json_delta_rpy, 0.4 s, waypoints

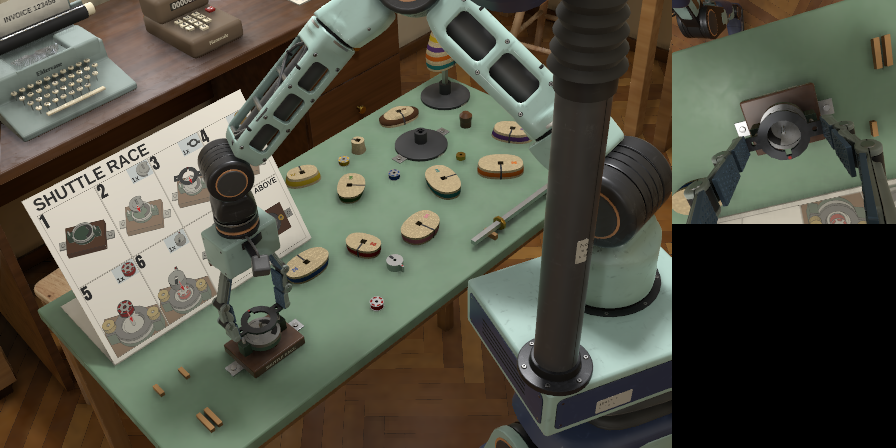R 291 433 82, 0 0 -100, -38 93 0, 85. Base. Camera -658 535 1042, 74 -19 -65, -33 -94 -10

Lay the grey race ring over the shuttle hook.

{"arm": {"position": {"x": -1.0, "y": -0.2, "z": -8.7}, "grip": 0.58}, "base": {"forward": 0.1, "left": 0.7, "turn_left": 0.0}}
